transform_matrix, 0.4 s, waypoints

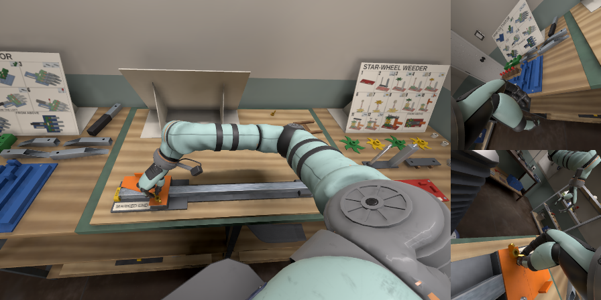R 418 -32 70, 9 6 -99, -9 99 6, 0, tips 13 36 104, 15 47 106, 5 38 53. L 420 328 146, 0 0 -100, -98 -18 0, 32, tips 13 -17 105, 18 -61 106, 3 -62 106. Base. Head -33 44. Camera 114 -43 549, 53 -40 -75, -55 -84 6
right matrix: -0.992 -0.087 0.087 0.418 -0.081 0.995 0.065 -0.032 -0.092 0.057 -0.994 0.070; gripper: 0.000; thumb: 0.013 0.036 0.104; index: 0.015 0.047 0.106; middle: 0.005 0.038 0.053
left matrix: 0.178 -0.984 -0.001 0.420 -0.984 -0.178 -0.004 0.328 0.004 0.002 -1.000 0.146; gripper: 0.032; thumb: 0.013 -0.017 0.105; index: 0.018 -0.061 0.106; middle: 0.003 -0.062 0.106
base: 0.000 0.000 0.000
head: -0.581 0.761

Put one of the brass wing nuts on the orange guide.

right matrix: -0.991 0.087 0.102 0.418 0.092 0.995 0.043 -0.037 -0.098 0.052 -0.994 0.072; thumb: 0.015 0.047 0.100; index: 0.016 0.034 0.101; middle: 0.005 0.037 0.054
left matrix: 0.178 -0.984 -0.001 0.421 -0.984 -0.178 -0.003 0.327 0.003 0.002 -1.000 0.146; middle: 0.003 -0.061 0.106
head: -0.579 0.760
